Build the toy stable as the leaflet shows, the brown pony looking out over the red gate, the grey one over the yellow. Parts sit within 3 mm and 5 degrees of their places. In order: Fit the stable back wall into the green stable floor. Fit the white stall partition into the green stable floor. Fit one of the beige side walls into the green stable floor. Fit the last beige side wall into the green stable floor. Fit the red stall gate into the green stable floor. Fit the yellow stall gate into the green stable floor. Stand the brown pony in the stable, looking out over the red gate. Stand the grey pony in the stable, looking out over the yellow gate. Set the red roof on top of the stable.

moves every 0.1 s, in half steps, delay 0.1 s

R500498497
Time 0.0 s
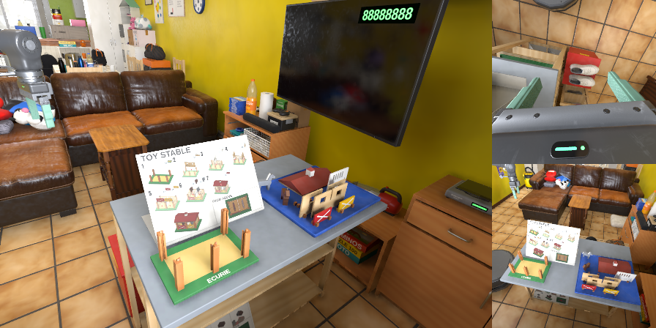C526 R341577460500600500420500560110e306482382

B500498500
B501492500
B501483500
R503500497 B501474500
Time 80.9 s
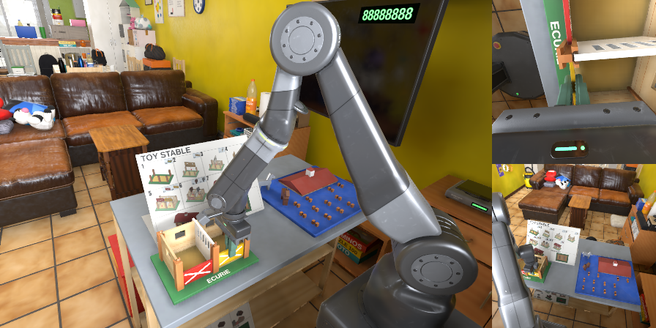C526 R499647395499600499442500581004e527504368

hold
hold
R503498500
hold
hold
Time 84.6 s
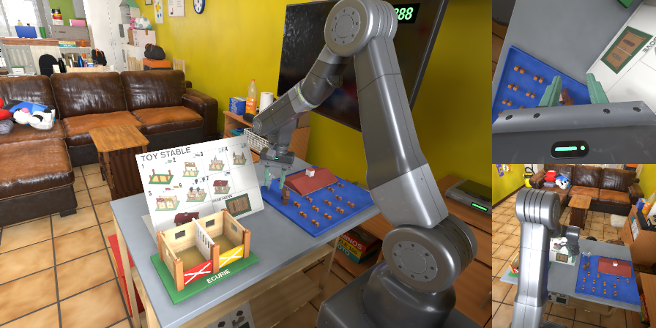C526 R535622456500600499403500525041e557497393

R555526587502470499500
R552528584502472499500
R546528577502474499500
R535526555502480499500
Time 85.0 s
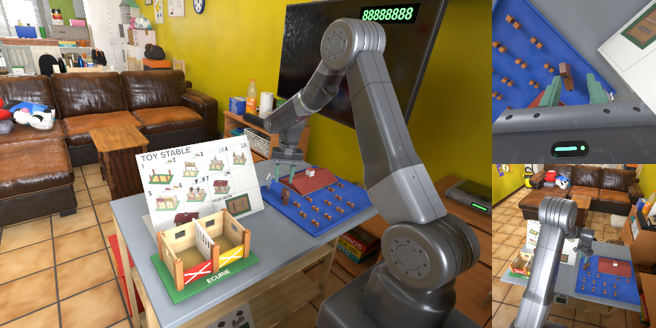C526 R546628475500600499400500504041e560505407

R522524534502488499500
R510514515
R503504503501498502500
hold
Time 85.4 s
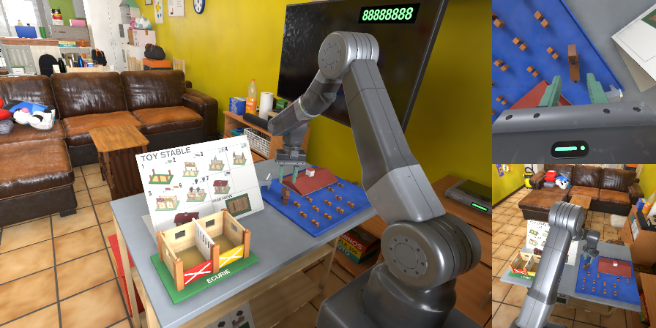C526 R550633482500600500400500496041e561510415

hold
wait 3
R497498497
hold
hold
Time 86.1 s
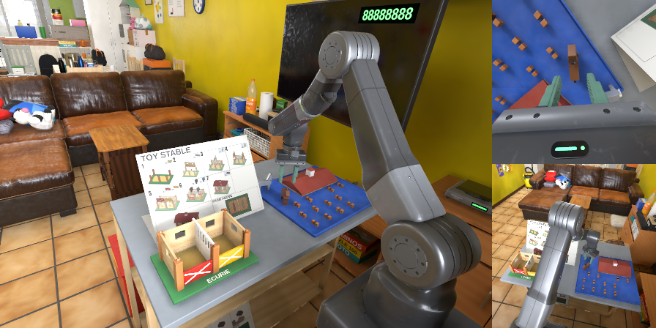C526 R550632481500600500400500496041e561510415

hold
R500512497
R500530497
R500544497
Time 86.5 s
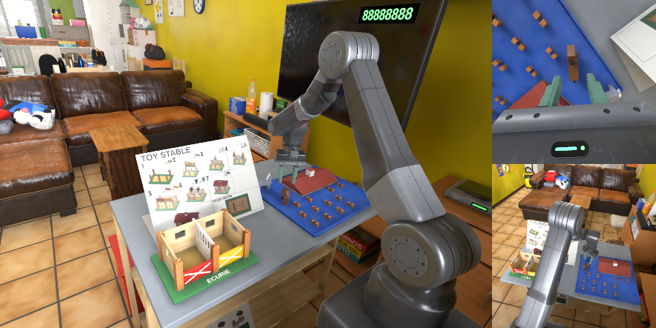C526 R550633481500600500400500496041e561511415

R500550497
R500548497
R499542498
R500532500
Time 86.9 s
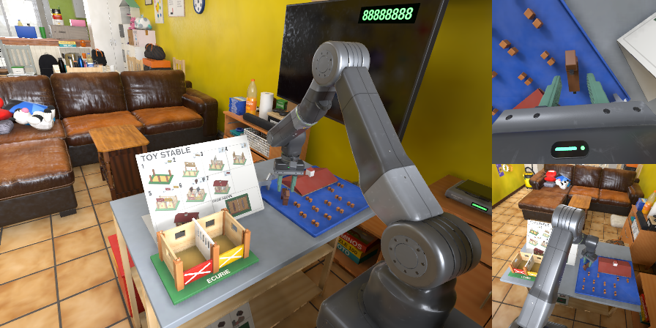C526 R550644481500600500400500496041e559516420

R502524499
hold
R500502497
hold
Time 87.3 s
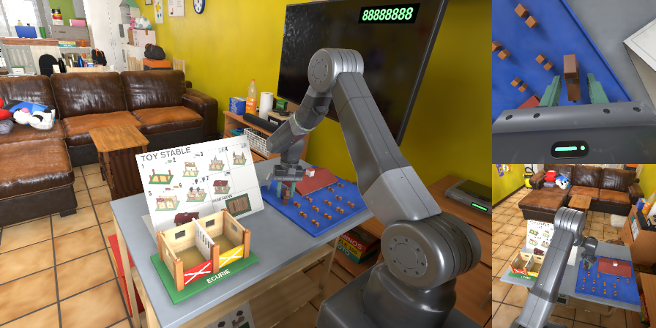C526 R550649481500600500400500496041e558519422

hold
R499498498500502500473
hold
hold
hold
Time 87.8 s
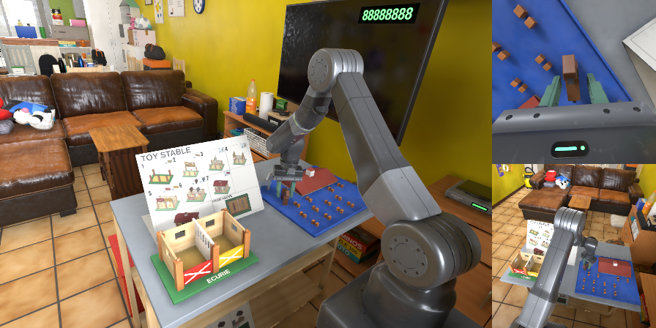C526 R550649481500600500400500497041e558519422

hold
hold
hold
hold
R502480499
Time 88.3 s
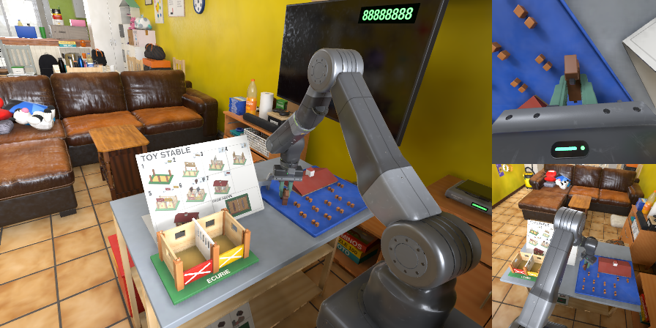C526 R550649481500600500400500497019e558519422

R499460496500498500500
R491438487
R479428476500496500500
R460428458500492500500
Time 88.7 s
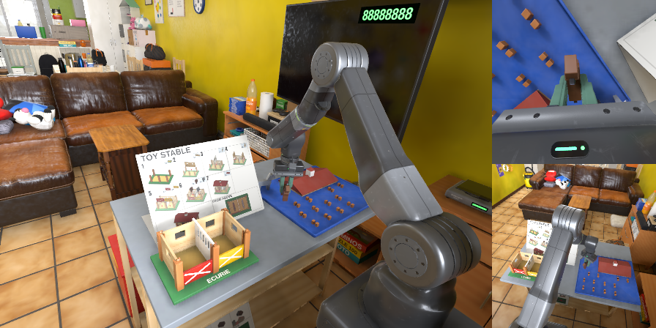C526 R549642480500600500400500496019e559515418

R446438438499488498500
R434450427500486500500
R431460424500486500500
R430466423500486500500
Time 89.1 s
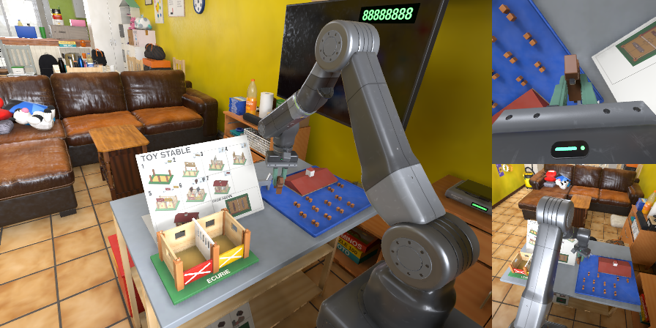C526 R538629469500600500401500488019e556504405

R429472421500486500500
R428476420498484501500
R428478420498484501500
R429482421498486501500
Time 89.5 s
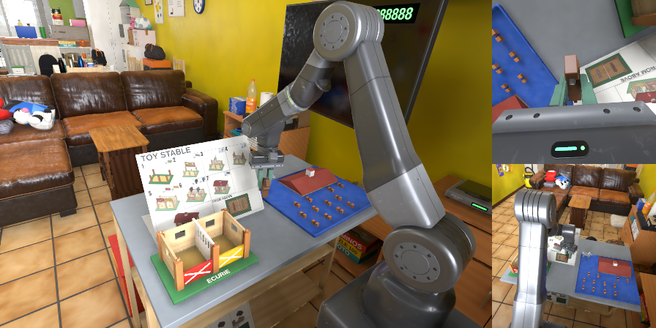C526 R523623452500600500403500477019e551498393

R429484421500486500500
R428486420500484500500
R428488420498484501500
R428490420498484501500
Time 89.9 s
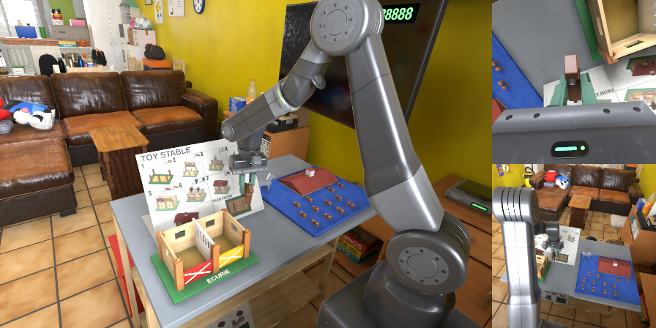C526 R507619435501600501406501466019e546496381

R428492420500486500500
R428494420500486500500
R428494420498484501500
R428496420498484501500
